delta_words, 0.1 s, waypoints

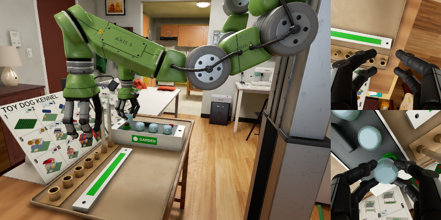R -178 314 919, 1 100 1, -72 1 -69, 28, tips 19 -21 145, 18 22 146, -18 21 146, -18 -21 146. L -203 204 470, 0 100 0, -3 0 -100, 32, tips 19 24 147, 18 -24 147, -18 -24 147, -18 24 147. Base. Camera 453, 1 29 96, 100 -3 0

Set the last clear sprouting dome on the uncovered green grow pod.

R left 7 down 1 near 7 ccw 1 close 14t499503499i500493498m500496499r500506498 L right 0 tipaway 0 close 1t500500500i500499500m500500500r500499500 B500501500
